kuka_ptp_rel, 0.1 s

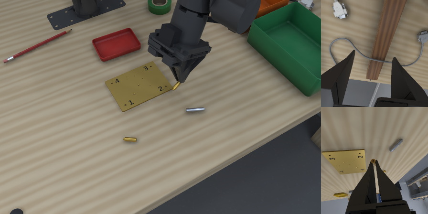R joints 17 18 99 61 116 93, 412 -232 51, 15 -41 -90, 97 24 5, 7. L joints 1 29 73 83 91 3, 399 297 107, -6 2 -100, -3 100 2, 75. Camera 729 -460 515, -49 28 -83, 50 87 -1

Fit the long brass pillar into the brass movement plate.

R: PTP_REL {A1 -3.66, A2 -1.62, A3 1.03, A4 -0.40, A5 -3.97, A6 -1.91}
R: GRIP(0.0)
